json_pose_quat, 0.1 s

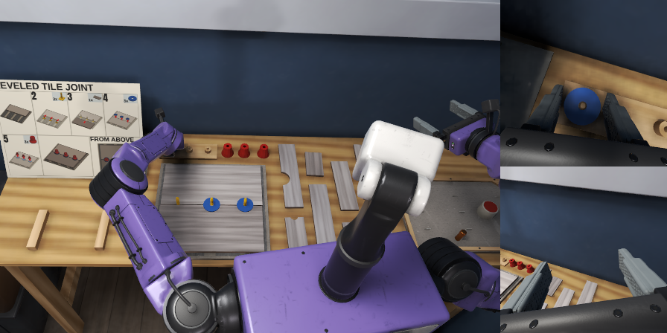R 416 -375 393, 94 16 -29, 22 -95 21, 94. L 732 269 33, 60 -3 -80, -5 -100 0, 57. Base. Camera -183 236 1048, 60 -16 -78, -19 -98 6
{"right": {"position": [0.416, -0.375, 0.393], "rotation": [0.015, 0.789, 0.154, 0.595], "gripper": 0.094}, "left": {"position": [0.732, 0.269, 0.033], "rotation": [0.006, 0.948, -0.023, 0.319], "gripper": 0.057}, "base": [0.000, 0.000, 0.000]}

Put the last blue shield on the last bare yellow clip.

{"left": {"rotation": [0.006, 0.948, -0.023, 0.318], "gripper": 0.043}}
